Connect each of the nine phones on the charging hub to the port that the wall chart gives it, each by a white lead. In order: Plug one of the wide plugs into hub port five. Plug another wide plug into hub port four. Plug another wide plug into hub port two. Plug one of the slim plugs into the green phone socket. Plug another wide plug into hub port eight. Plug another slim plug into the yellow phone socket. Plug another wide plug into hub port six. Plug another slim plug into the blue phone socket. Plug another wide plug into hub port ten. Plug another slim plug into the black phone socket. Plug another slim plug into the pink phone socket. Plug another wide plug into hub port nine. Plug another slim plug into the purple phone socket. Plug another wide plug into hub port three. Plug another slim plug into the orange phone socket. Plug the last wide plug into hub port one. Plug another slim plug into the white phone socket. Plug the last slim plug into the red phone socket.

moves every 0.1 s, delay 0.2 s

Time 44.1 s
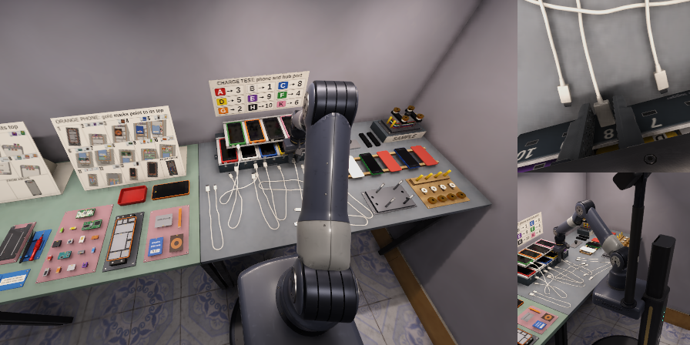C552 R540678404500600500402500480023e537562341 E489552

R475489490500498500500
R469496488500497500500
R468499488500497500500
R476500491
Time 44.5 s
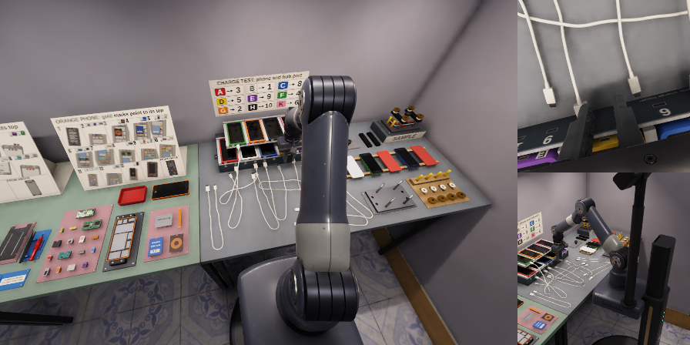C552 R532673402500600500403500478023e534558338 E489552

R489499495
hold
hold
hold
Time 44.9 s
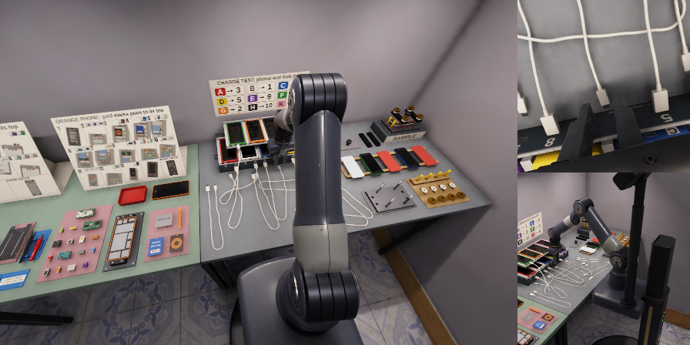C552 R524673399500600500403500476023e529556337 E489552

R501516500500498500495
R502530501500497500500
R502527500500498500500
R501516499
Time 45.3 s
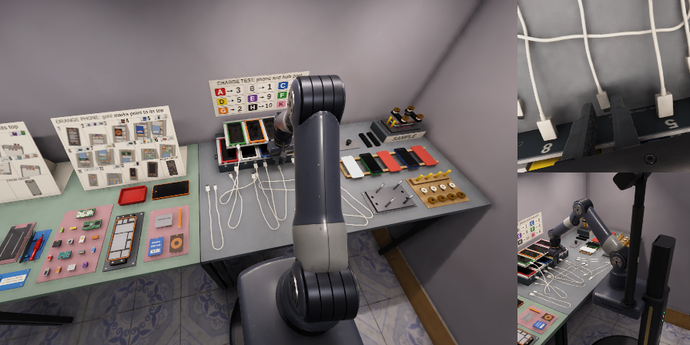C552 R524678399500600499404500474018e529558338 E489552

R500506499
R500501499
hold
hold
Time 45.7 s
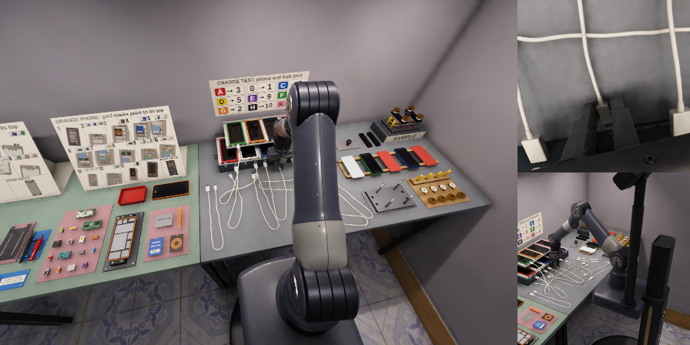C552 R524684399500600500404500473018e529562342 E489552

R501500499500500500482
hold
hold
hold
R500499499
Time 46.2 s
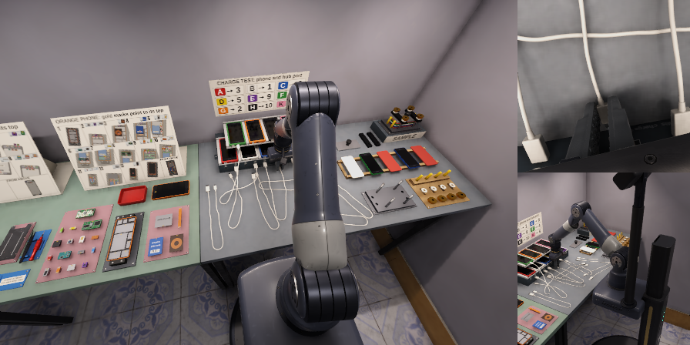C552 R524684399500600500404500473012e529562342 E489552

R500494499
R502488500
R511479501500502500500
R521473503500505500500
R523473504500505500500
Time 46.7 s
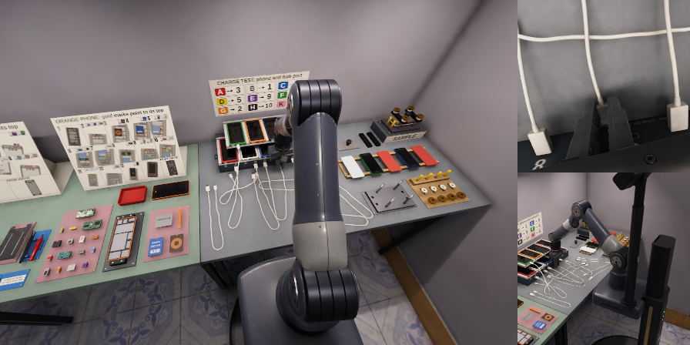C552 R526679399500600500403500474011e530560340 E489552

R520477503500504500500
R512486501
R504495500500501500500
hold
